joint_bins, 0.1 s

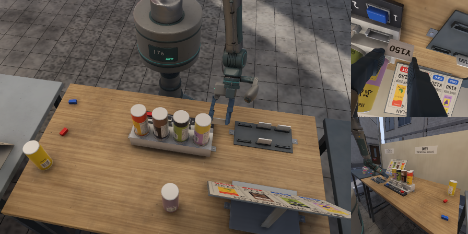R joints -44 47 116 63 -32 -22, 540 325 96, 67 -1 -74, 3 100 1, 51. Torso joints 313. Base. Camera 1201 236 1017, -57 -10 -81, -16 99 -1

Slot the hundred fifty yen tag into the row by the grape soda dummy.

134 125 132 119 129 131 129 128 128 128 128
